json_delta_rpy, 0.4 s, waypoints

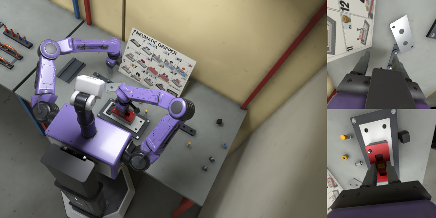R 322 -29 100, 0 1 -100, -100 10 0, 29. L 560 159 83, 0 0 -100, -99 10 0, 66. Base. Camera -320 -342 1547, 46 8 -88, 40 -91 13

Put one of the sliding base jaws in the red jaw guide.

{"right": {"position": {"x": 10.8, "y": -34.1, "z": 44.1}, "rotation": {"roll": 0.0, "pitch": 0.0, "yaw": 5.8}}, "left": {"position": {"x": -0.1, "y": -0.1, "z": 0.1}}, "base": {"forward": 0.1, "left": 0.0, "turn_left": 0.0}}
